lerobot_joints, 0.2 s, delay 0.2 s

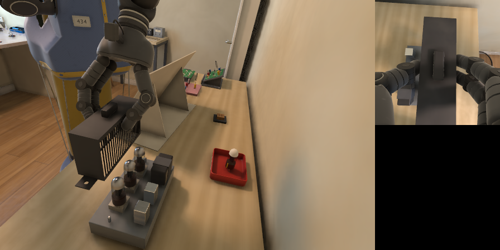R joints 131 18 -132 107 -77 6 -50, 817 -215 1035, 31 -43 -85, -81 -59 0, 48, tips 0 -35 176, 15 35 178, -15 36 178. Torso joints 596. Camera 1163 -349 1251, -60 61 -52, 65 75 12
{"j1.pos": 130.9, "j2.pos": 18.0, "j3.pos": -131.8, "j4.pos": 106.6, "j5.pos": -76.8, "j6.pos": 6.0, "j7.pos": -49.6, "grip.pos": 32, "thumb_x.pos": 0.0, "thumb_y.pos": -35.3, "thumb_z.pos": 176.2, "index_x.pos": 15.2, "index_y.pos": 35.3, "index_z.pos": 177.9, "middle_x.pos": -15.2, "middle_y.pos": 35.6, "middle_z.pos": 177.9, "t1.pos": 596.4}

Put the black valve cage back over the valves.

{"j1.pos": 126.5, "j2.pos": 15.1, "j3.pos": -132.0, "j4.pos": 103.4, "j5.pos": -75.4, "j6.pos": 3.3, "j7.pos": -47.9, "grip.pos": 22, "thumb_x.pos": 0.0, "thumb_y.pos": -16.0, "thumb_z.pos": 171.1, "index_x.pos": 15.2, "index_y.pos": 19.4, "index_z.pos": 174.5, "middle_x.pos": -15.2, "middle_y.pos": 20.6, "middle_z.pos": 174.7, "t1.pos": 596.4}
